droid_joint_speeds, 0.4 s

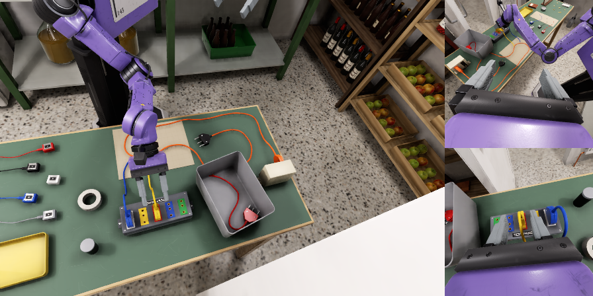R joints 42 -16 -135 99 -58 77 -29, 593 -533 103, 55 -54 -64, -70 -71 -1, 46. L joints 142 33 44 91 29 -72 109, 498 29 358, -12 -84 -54, -97 22 -14, 94. Torso joints 746. Camera 773 -722 792, -12 53 -84, 88 45 16

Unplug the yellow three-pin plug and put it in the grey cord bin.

[0.00, 0.08, 0.05, -0.19, 0.09, -0.17, 0.10, 0.51, 0.00, 0.00, 0.00, 0.00, 0.00, 0.00, 0.00, 0.00, 0.000]
